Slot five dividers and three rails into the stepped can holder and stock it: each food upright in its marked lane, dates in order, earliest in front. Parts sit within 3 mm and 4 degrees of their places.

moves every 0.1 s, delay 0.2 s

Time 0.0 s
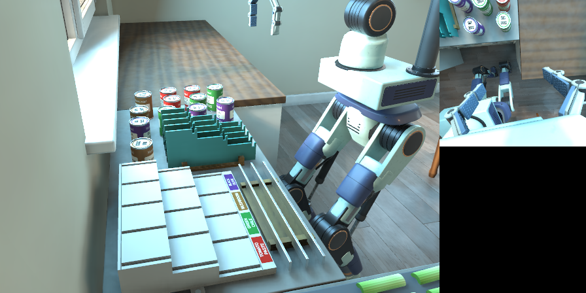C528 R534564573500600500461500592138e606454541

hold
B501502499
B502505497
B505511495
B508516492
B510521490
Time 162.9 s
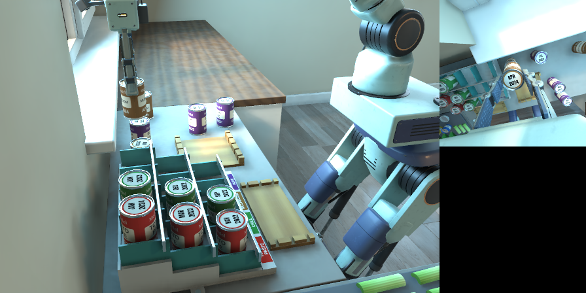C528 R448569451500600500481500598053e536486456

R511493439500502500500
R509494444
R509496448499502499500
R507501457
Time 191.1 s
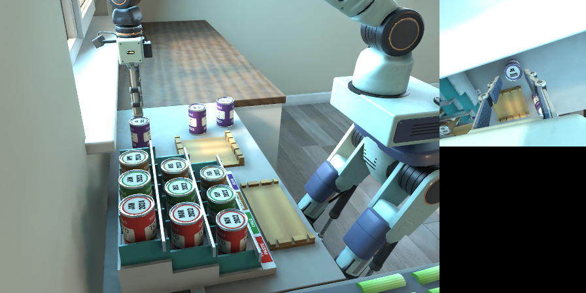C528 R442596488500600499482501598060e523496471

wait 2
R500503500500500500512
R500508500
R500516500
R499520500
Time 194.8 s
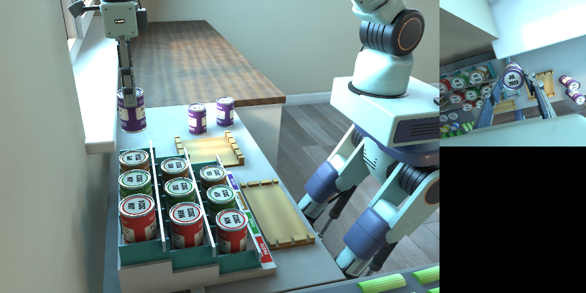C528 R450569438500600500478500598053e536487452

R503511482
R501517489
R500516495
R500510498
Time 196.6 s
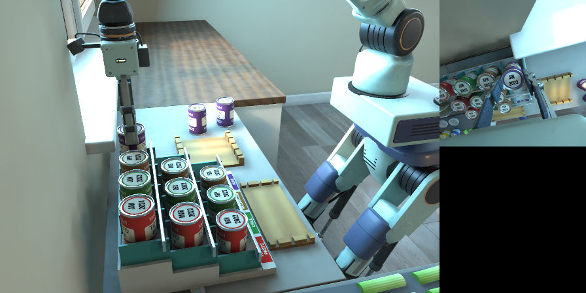C528 R452585426501600499477501597053e535492445

R501507500
R500503500
hold
R500501500
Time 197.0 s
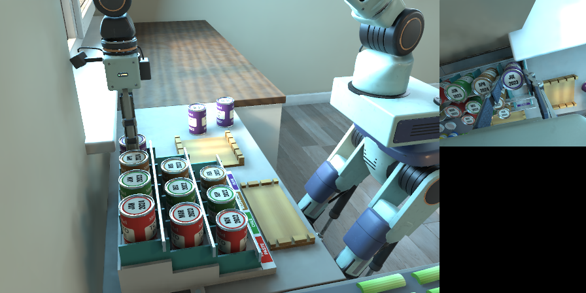C528 R452590426500600499477501597053e534494445

hold
hold
R500501500500500500510
R500500500500500500507
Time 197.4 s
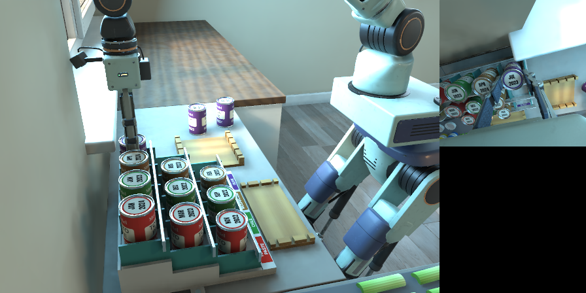C528 R452590426500600499477501597053e534494445

hold
hold
hold
hold
hold
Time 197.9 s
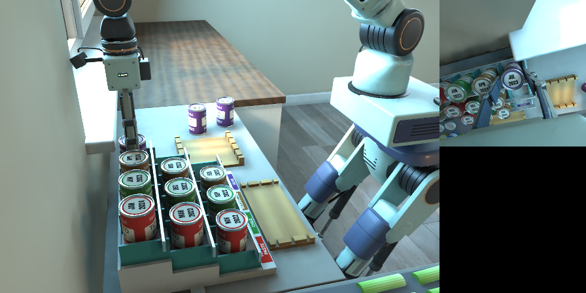C528 R452590426500600499477501597060e534494445

R500493500
R500485500
R501474501
R501468503
R503472509e507490503
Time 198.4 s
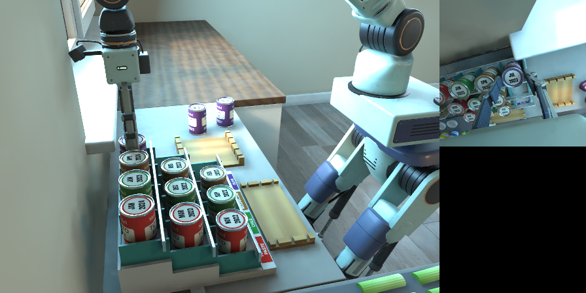C528 R452584426500600499477501597060e535491446

R506480518
R511493530
R514500543
R517505552
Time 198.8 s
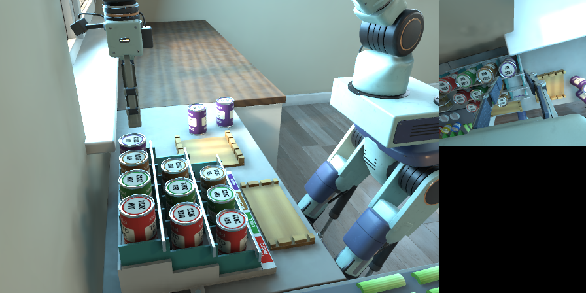C528 R455575434500600499477501597060e539485449

R519507556
R520508558
R520507559
R520507559
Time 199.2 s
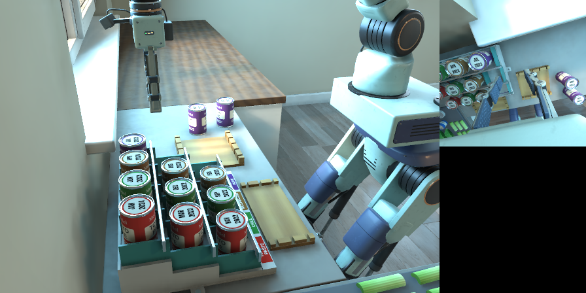C528 R462578458500600499477501597060e545476459

R520507559501499500500
R520507558
R520507559e503494518
R519508558
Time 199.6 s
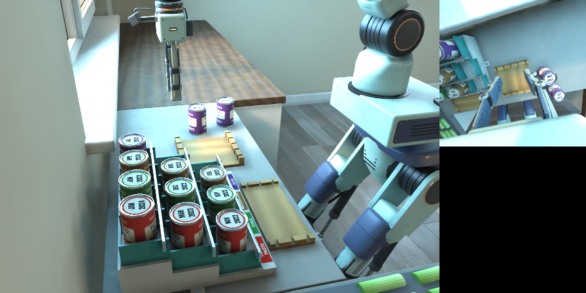C528 R471581484499600499476501597060e548471469

R518509553
R515513545
R512518535
R507523521
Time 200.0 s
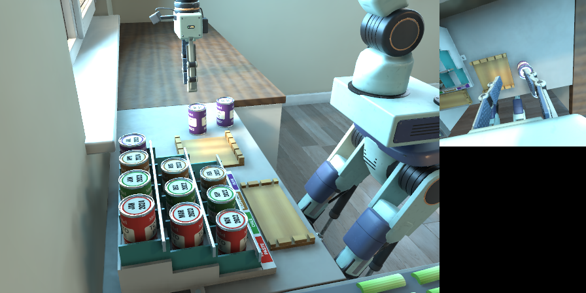C528 R478584505500600499476501597060e549470475

R503523511
R502519505
R501512501
R500505500
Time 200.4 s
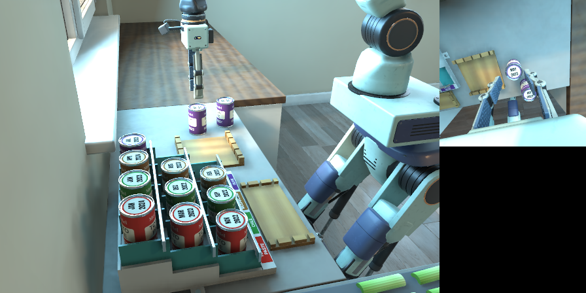C528 R481594513500600500476500597060e544473480

hold
hold
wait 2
R500506501500500500512
R501512502
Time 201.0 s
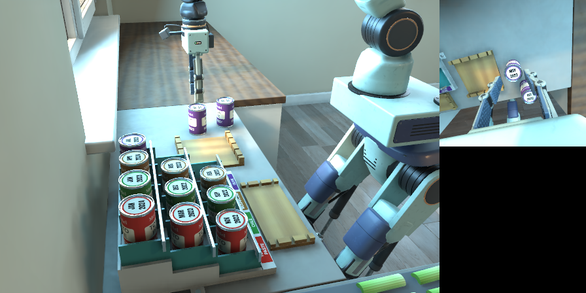C528 R481596513500600500476500597060e543473480

R501514501
R500513500
R500516500
R500519500
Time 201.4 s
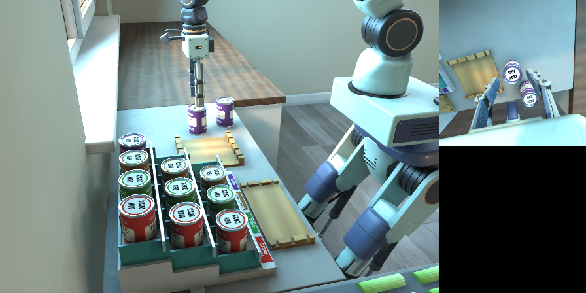C528 R481600514500600500476500597072e541476481

R500515500
R500509500
R500504500
hold
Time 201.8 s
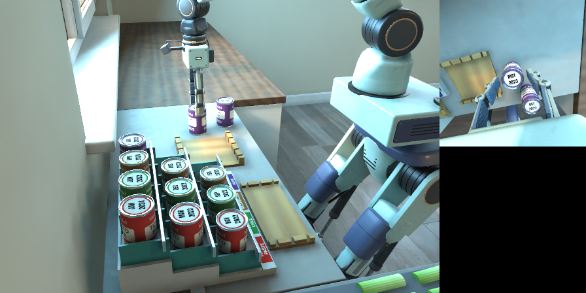C528 R481607514500600500476500597072e538478481

hold
hold
R500500500500500500468
hold
hold
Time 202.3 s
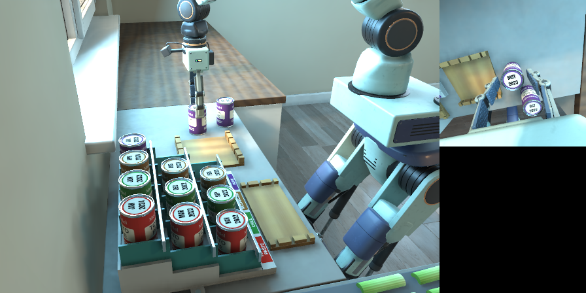C528 R481608514500600500476500597072e538478481

hold
hold
hold
hold
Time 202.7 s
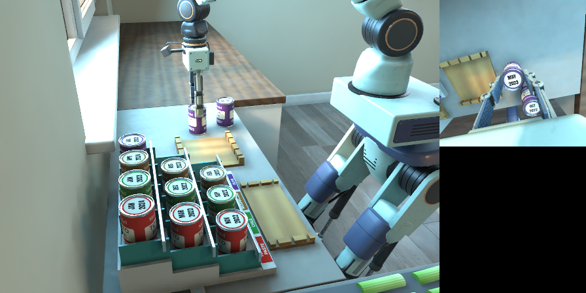C528 R481608514500600500476500597053e538478481

hold
R500493500
R500485498
R499473493
R498464486
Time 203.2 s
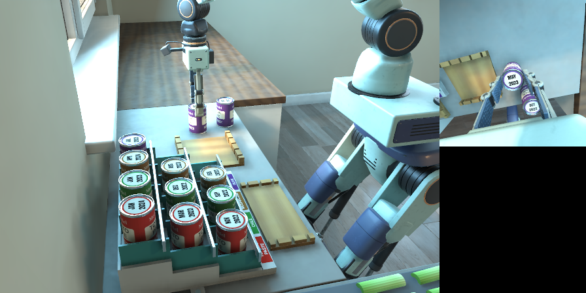C528 R481605514500600500476500597053e539477481

R497464475
R496469463
R494477451e514492476
R493483445
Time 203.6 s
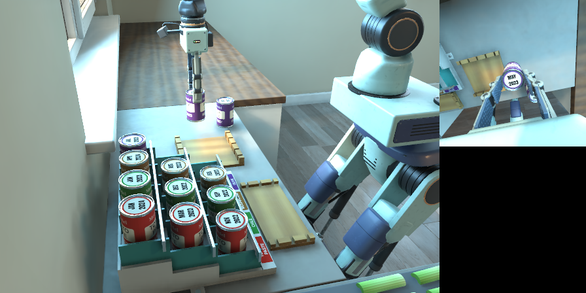C528 R479590503500600500476500597053e547471476

R493484441
R493484441500501500500
R492484440
R492485441
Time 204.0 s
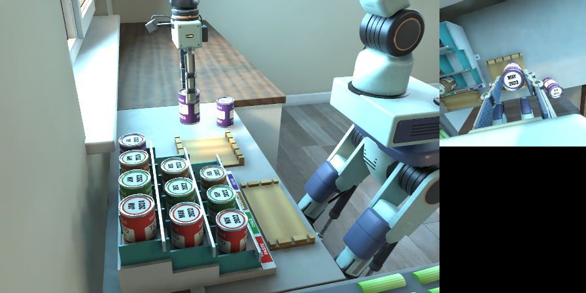C528 R477583478500600500477500597053e552469465

R493485442
R493484441
R493485446500501500500
R494489452
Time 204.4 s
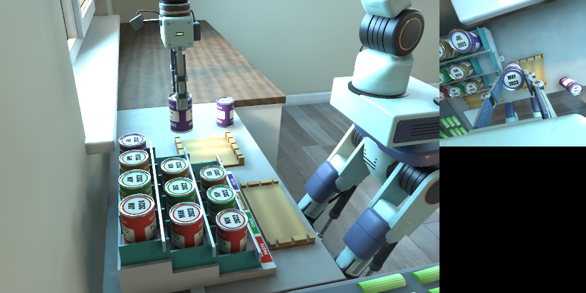C528 R474577455500600500477500597053e554469459

R495496461e497509483
R496503468e496509484
R497512479
R498518488
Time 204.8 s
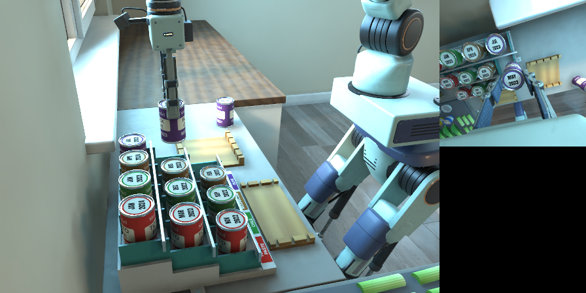C528 R471575434500600501478499597053e553474449

R499517495
R500510498
R501504500
hold
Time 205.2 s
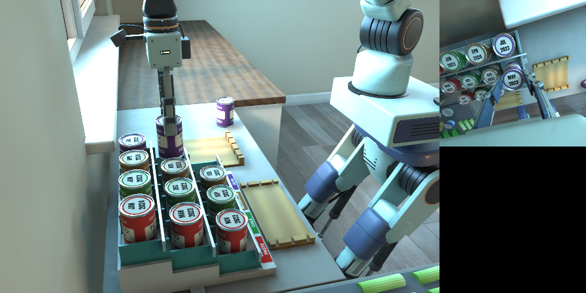C528 R471581430500600500478500597053e550476447

hold
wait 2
R500503500
R499507501
R500510501
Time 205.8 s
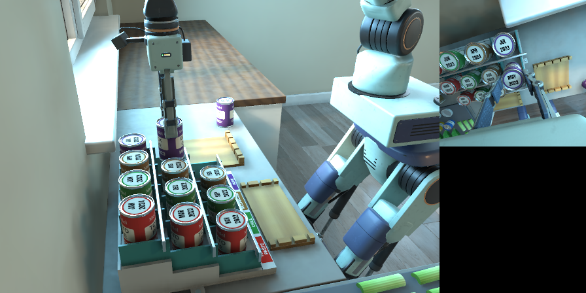C528 R471582430500600500478500597053e550476447

R500511500
R500517500499500500500
R500523500
R500523500
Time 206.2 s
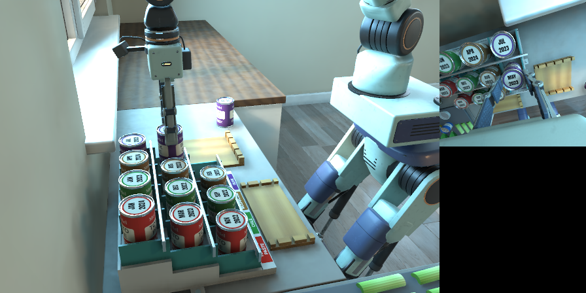C528 R471587431500600500478500597053e549478446

R500519499
R500513500
R501508500
R500502500
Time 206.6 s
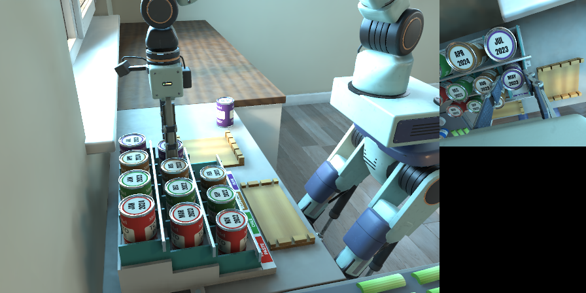C528 R471597431500600500478500597053e545481445

hold
hold
R500501500500500500510
R500501500500500500507
R500500500
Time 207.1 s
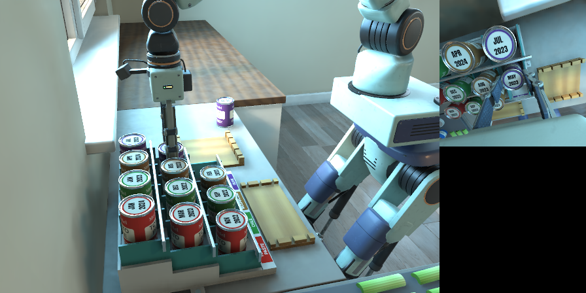C528 R471597431500600500478500597053e545481445

hold
hold
hold
hold
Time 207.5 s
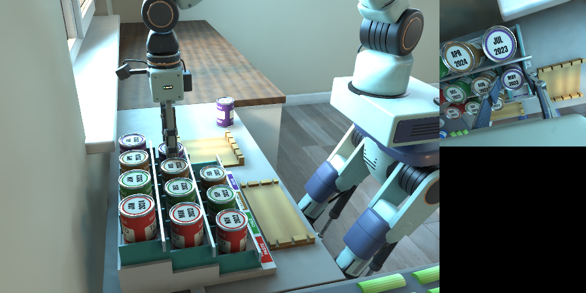C528 R471597431500600500478500597060e545481445

hold
R500494500
R500486500
R500475501
R501468503
R503470508
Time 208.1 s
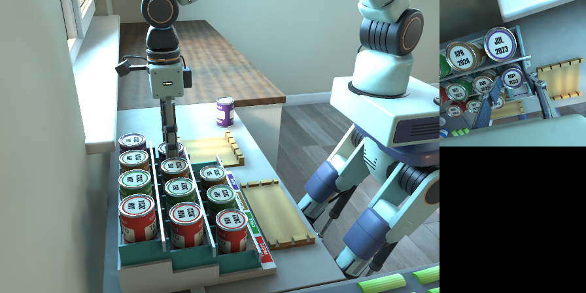C528 R471594431500600500478500597060e546480446

R506479516
R510489529
R513496540
R516500550e511487518
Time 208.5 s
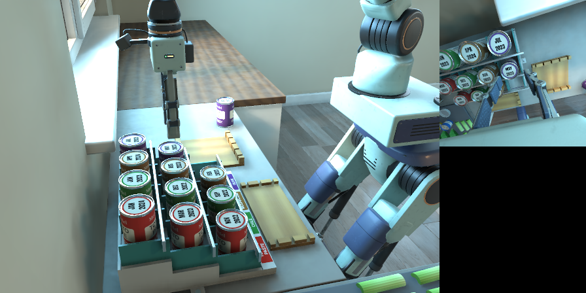C528 R472582434500600500478500597060e551475449

R518502556
R520503558
R519502558
R519502558
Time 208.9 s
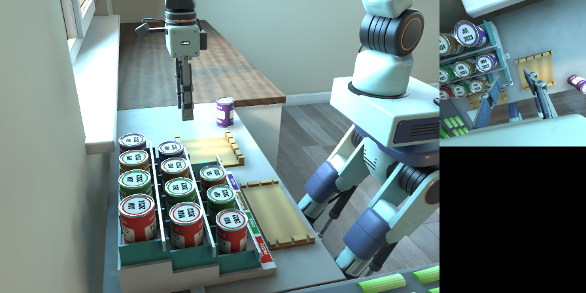C528 R480582458499600499478501598060e557467461

R520503558
R520503559
R519502557501499499500
R519502558
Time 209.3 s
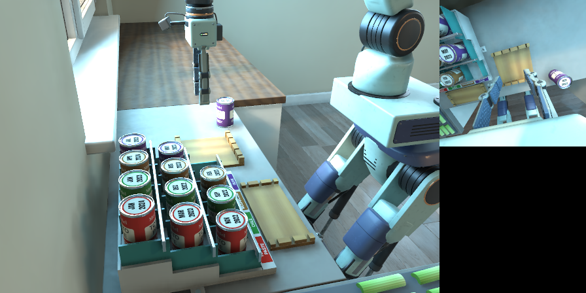C528 R488583484500600499478501598060e561463471

R518502557
R518503554500500500500
R517504550
R513509540
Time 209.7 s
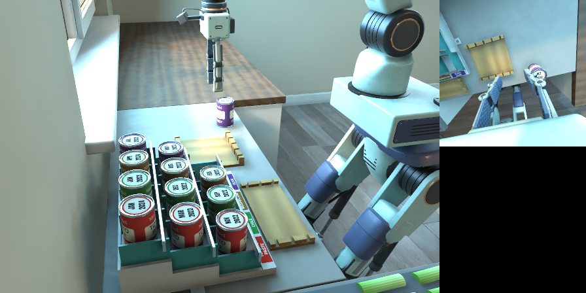C528 R496584509500600500477500597060e561463479

R510516531
R506521519
R503523510
R501518504
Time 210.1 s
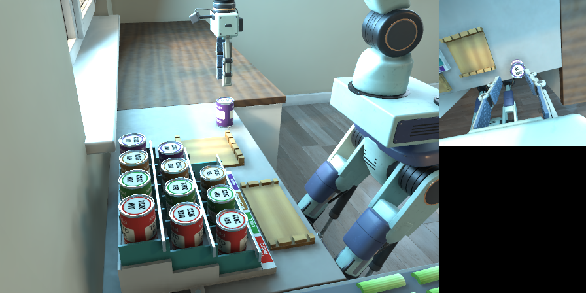C528 R502589526500600499477501597060e556465485

R500511501e492504498
R500504500
hold
hold
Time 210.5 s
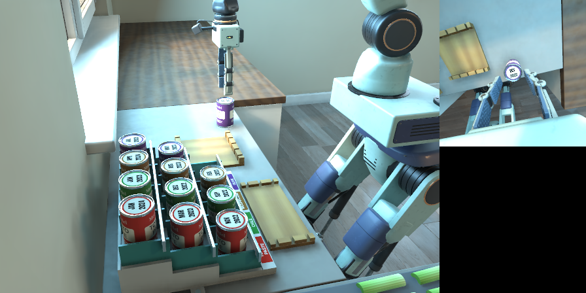C528 R502596527500600500477500597060e553467485

hold
R500500500
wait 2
R500504500500500500512
R500509500
R500516500
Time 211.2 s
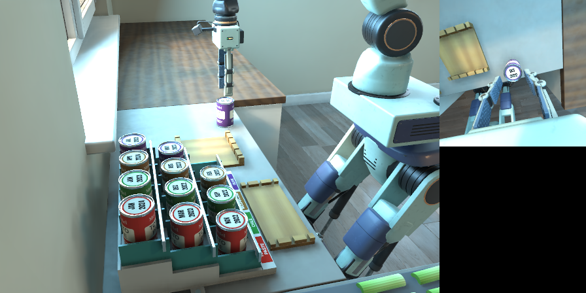C528 R502596527500600500477500597060e553467485

R500520500
R500520500
R500516500
R501511500500500501500
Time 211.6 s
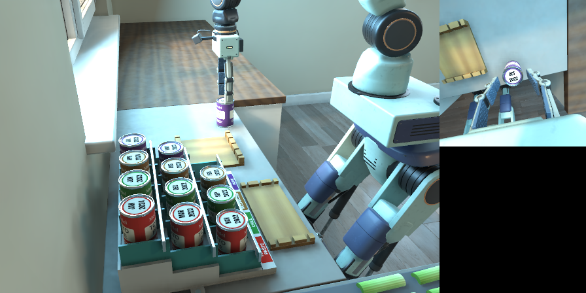C528 R502603527501600500477500597072e549470486

R501507500
R500503500
hold
hold
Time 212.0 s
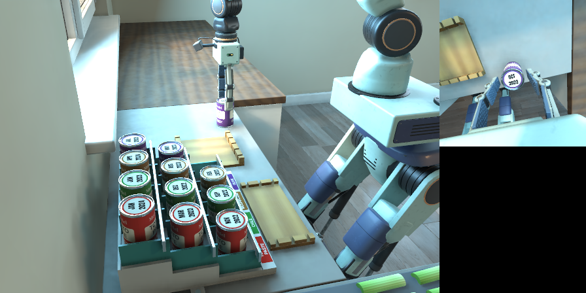C528 R502607528500600500477500597072e546472488

hold
R500500500500500500468
hold
hold
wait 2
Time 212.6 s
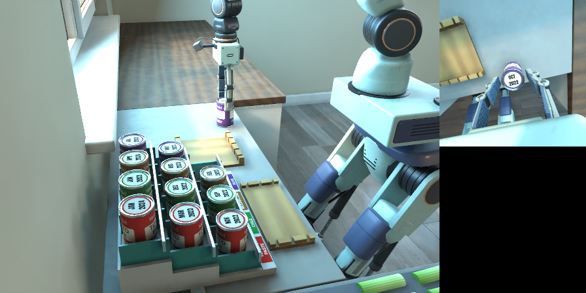C528 R502608527500600500477500597058e546472488

hold
hold
hold
R500494499
R500487498
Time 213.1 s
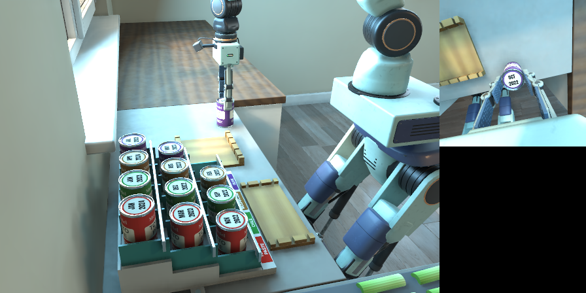C528 R502608528500600500477500597053e546472488

R499477493
R498471487
R497473475
R495480464
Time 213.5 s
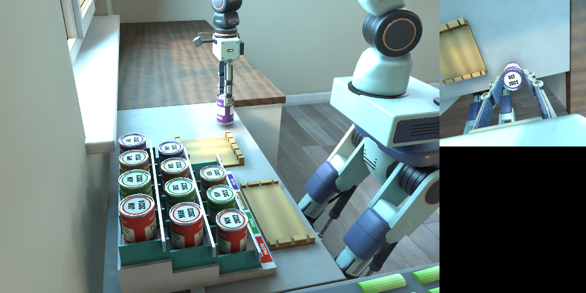C528 R502602526500600500477500597053e550469486

R493485453
R493488445
R493488443
R492488442e511496478
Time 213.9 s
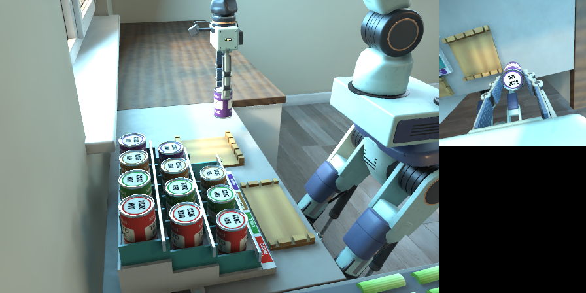C528 R500592508500600500477500597053e560463476

R492488444e509498479
R492488443e508499483
R492488444500501500500e507500485
R492488443
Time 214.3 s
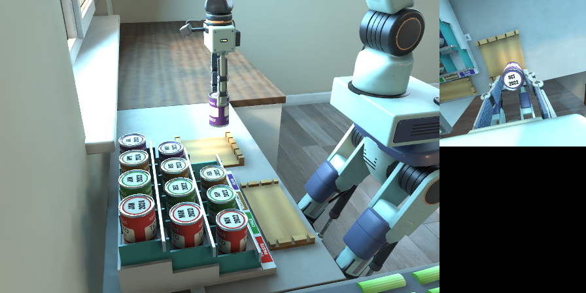C528 R496587483500600500477500597053e565462467

R492488443
R492488444
R493490451
R493493455
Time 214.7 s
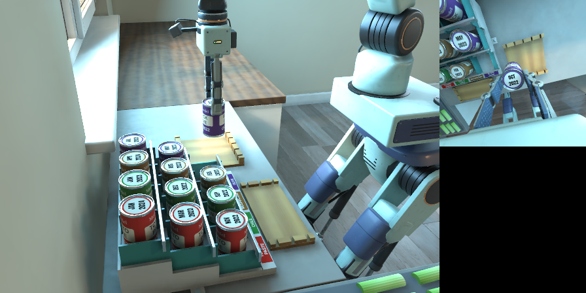C528 R493582457500600501478499598053e566463460

R495499463
R496507471
R497514482
R498518490
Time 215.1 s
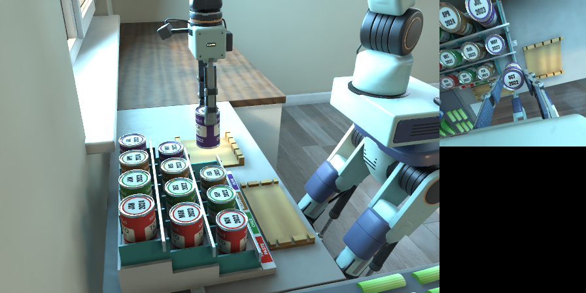C528 R491581439500600500478500598053e564465454

R500516495
R500510499
R500504500
hold
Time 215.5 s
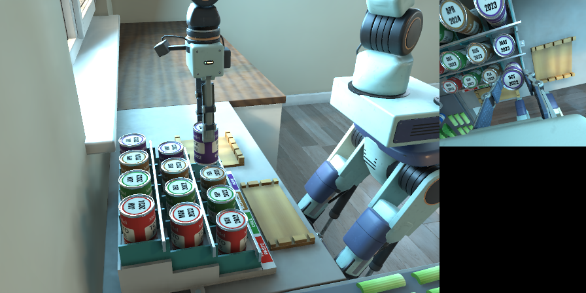C528 R490587435500600500478500598053e562468451

hold
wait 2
R500504501
R500511500
R500521500
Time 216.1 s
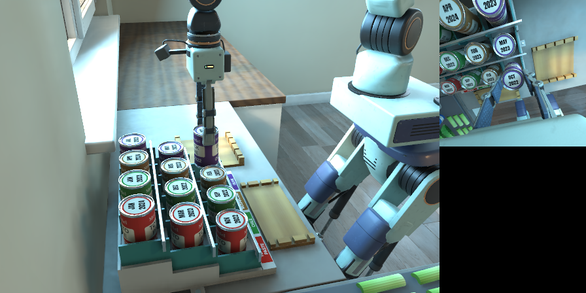C528 R490588435500600500478500598053e561468451

R500526500
R500526500e489511491
R500522499499500500500e491510492
R501515499e493506495
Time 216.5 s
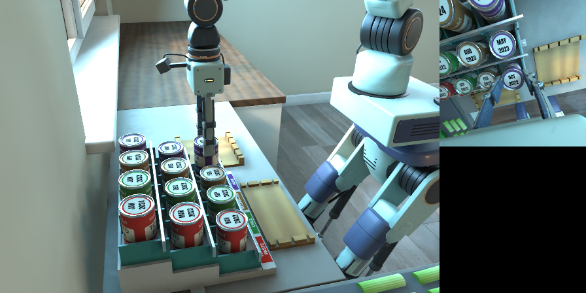C528 R490597435500600500478500598053e557471449

R500508500e496503498
R500503500e498502500
hold
hold
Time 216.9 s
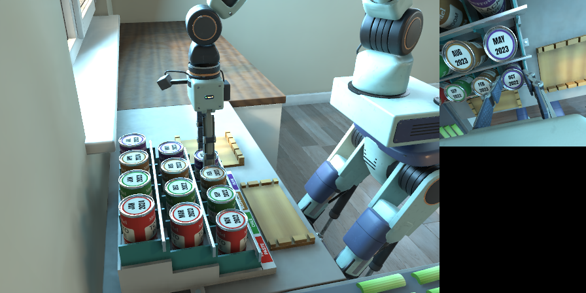C528 R490604435500600499478501598053e554474447

hold
R500501500500500500510
R500500500500500500507
hold
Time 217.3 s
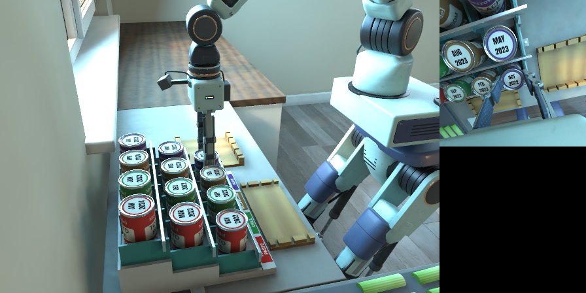C528 R490604435500600499478500598055e554474447

hold
hold
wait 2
R500494500
R500486500
